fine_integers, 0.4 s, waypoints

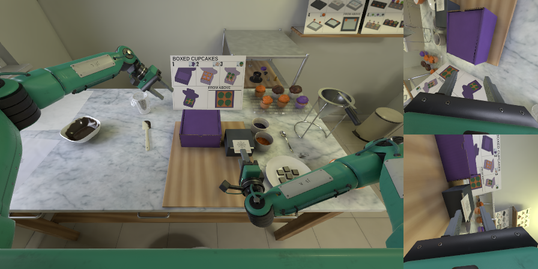R 480 -155 121, 98 2 -22, 22 0 98, 40. L 770 164 211, 4 -65 -76, 6 76 -65, 59. Base. Head 0 48. Camera 135 0 633, 67 0 -74, 0 -100 0
47953,-15535,12101,13593,13835,11072,4036,76987,16367,21074,616,28968,-10670,5949,0,0,0,-17,8356

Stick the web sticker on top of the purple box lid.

50635,-14973,9192,13577,13972,10991,4037,77045,16371,21004,615,28963,-10679,5949,1,-4,1,-19,8356
